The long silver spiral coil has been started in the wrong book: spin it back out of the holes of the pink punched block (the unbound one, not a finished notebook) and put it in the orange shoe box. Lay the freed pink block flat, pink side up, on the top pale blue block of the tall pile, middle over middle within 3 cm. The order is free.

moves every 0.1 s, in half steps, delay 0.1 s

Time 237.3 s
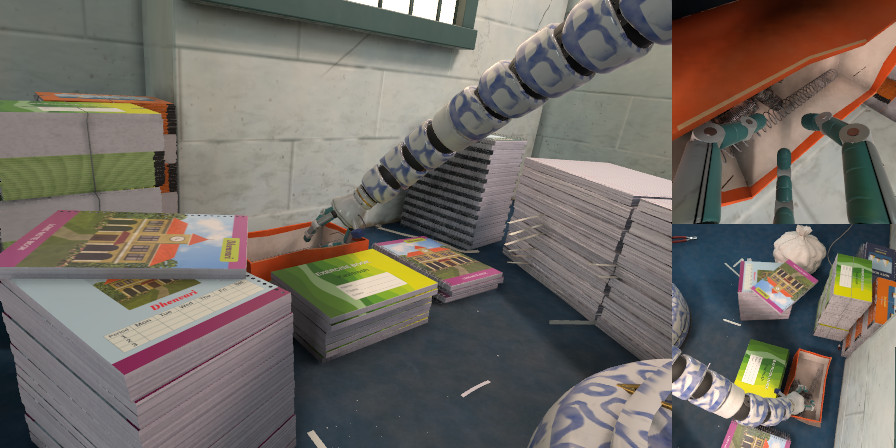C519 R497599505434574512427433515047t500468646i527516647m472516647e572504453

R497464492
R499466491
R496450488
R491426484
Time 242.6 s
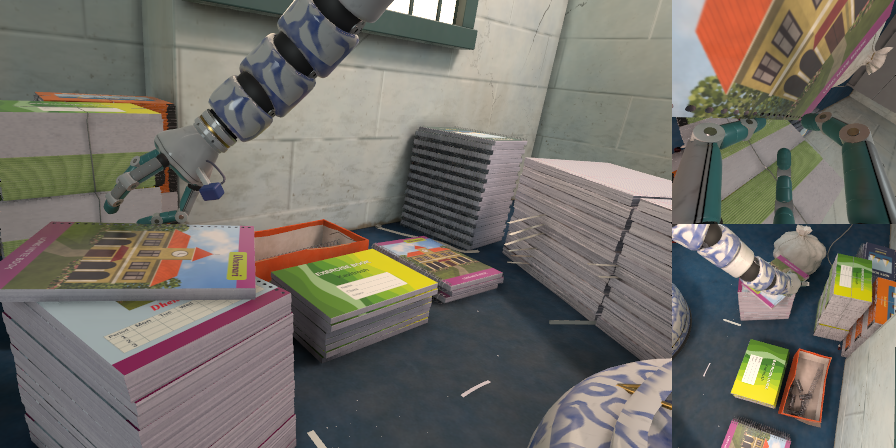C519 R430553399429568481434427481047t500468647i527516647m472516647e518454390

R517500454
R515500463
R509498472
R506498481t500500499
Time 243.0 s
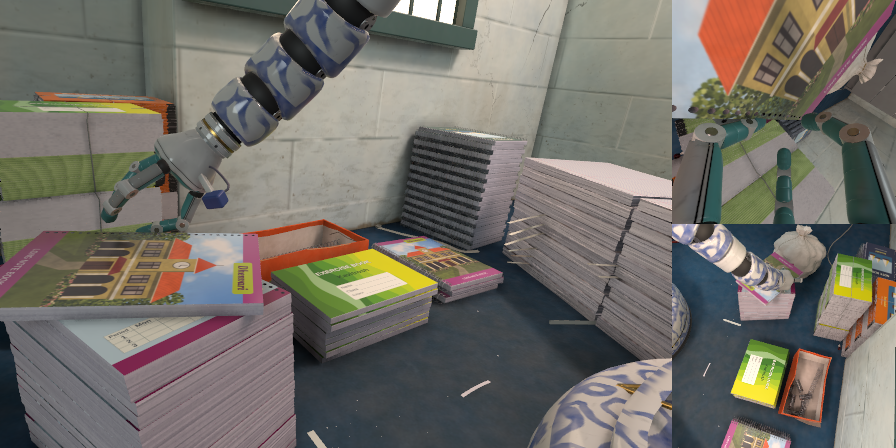C519 R433553391429568481434427481047t500468647i527516647m472516647e520453385

R503498491
R501498494
hold
hold
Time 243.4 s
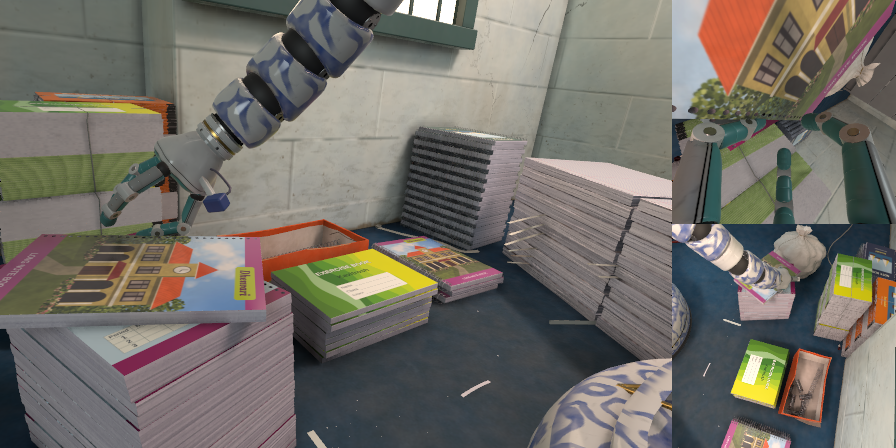C519 R434553389429568481434427481047t500468646i527516647m472516647e521452384

hold
R497476514499500506500t500492500i507504500m494504500e504488524
R494452533496500512500t500478500i516509500m484509500e514474549
R496434561495504518500t500478500e524462581
R503430581494506519500t500488500i511506500e532464595
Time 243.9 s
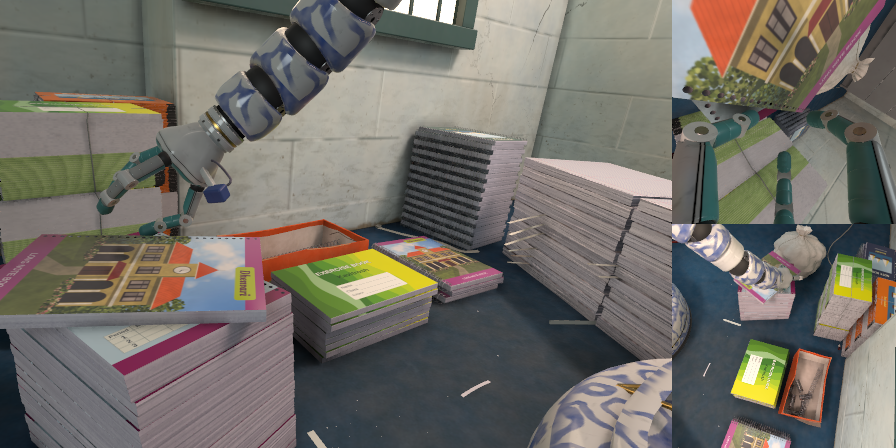C519 R433548391427565481437424482070t500455647i536521647m464521647e522450386

R508432592495508521500t500499500e538468600
R508432596495508521500t500503500e539474595
R508438596495508521500e538482586
R507442590495508518500e532488570
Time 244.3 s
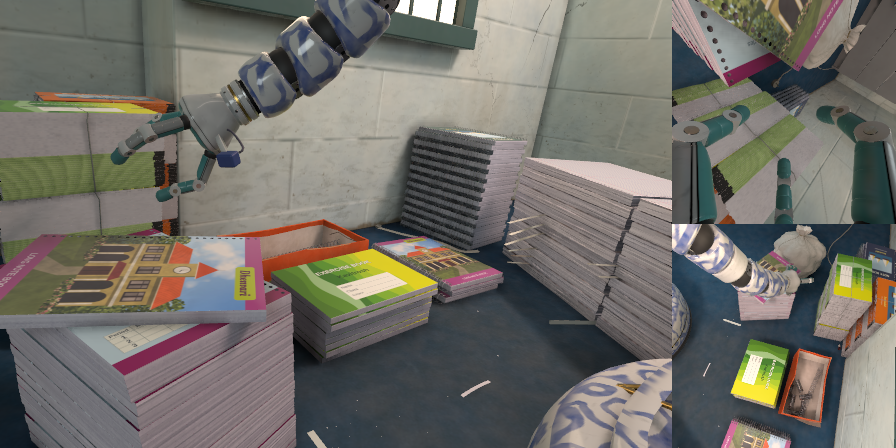C519 R434537407419556483446417487084t500449647i543525647m457525647e527444402

R505452574496506515500e526492555
R505460560496506512500e520496542
R505476538497504509500e514500527
R503488518499502506500
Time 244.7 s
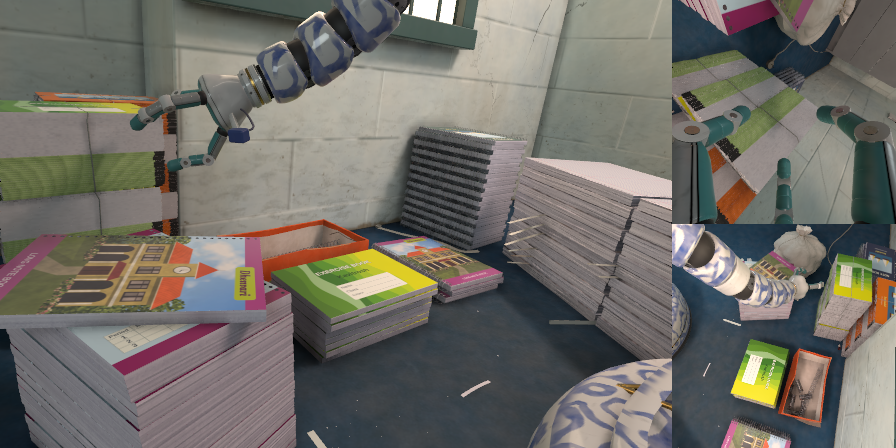C519 R434529419414548485452413491084t500450646i543525647m457525647e533442412

R501496504
hold
hold
hold
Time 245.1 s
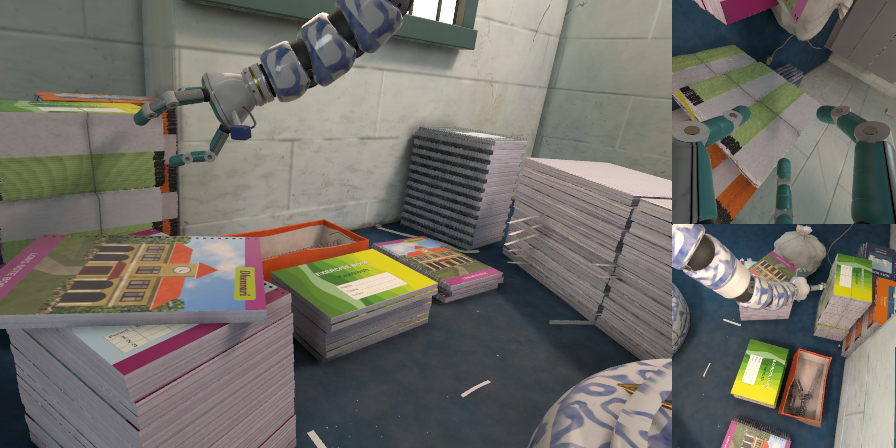C519 R435528421413547485454412492084t500450646i543525647m457525647e533442414

hold
hold
hold
hold
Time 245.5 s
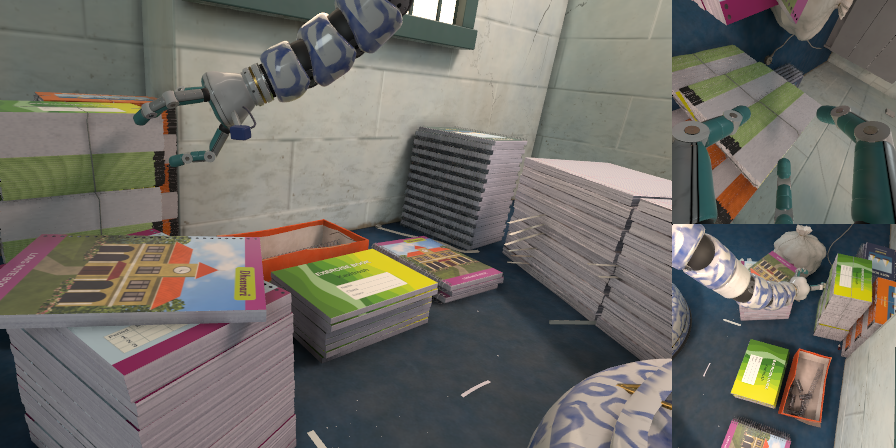C519 R434528421413547485454412492084t500450646i543525647m457525647e533442414

hold
hold
hold
hold
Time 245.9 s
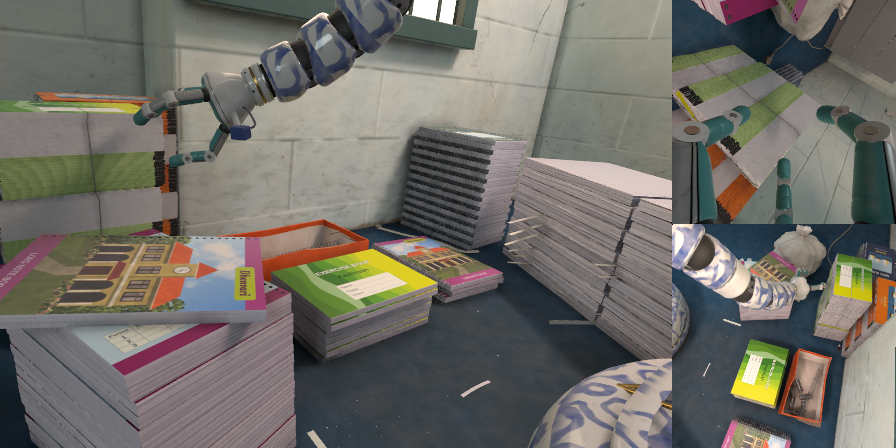C519 R434528421413547485454412492084t500450646i543525647m457525647e533442414

done
